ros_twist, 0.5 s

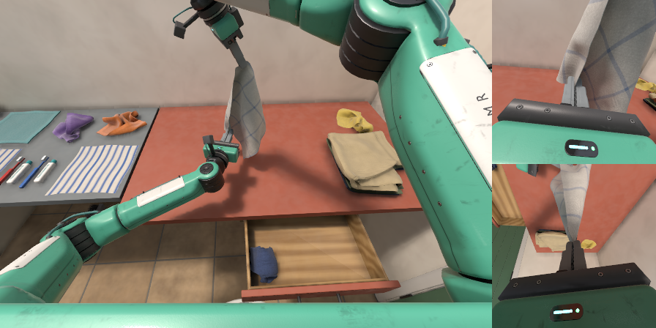R 704 12 1226, 17 -44 -88, 93 36 0, 2. L 696 60 984, 98 -22 1, -22 -98 1, 2. Base. Head 0 48. Camera 135 1 1444, 67 0 -75, 0 -100 0

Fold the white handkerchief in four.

right_twist: {linear: {x: -0.015, y: -0.013, z: -0.004}, angular: {x: 0.14, y: 0.05, z: -0.05}}
right_gripper: {position: 0.005}
left_twist: {linear: {x: -0.016, y: 0.014, z: 0.005}, angular: {x: 0.01, y: 0.00, z: -0.58}}
left_gripper: {position: 0.000}
cmd_vel: {linear: {x: 0.000, y: 0.000}, angular: {z: 0.000}}
head: {pan: 0.00, tilt: 0.00}
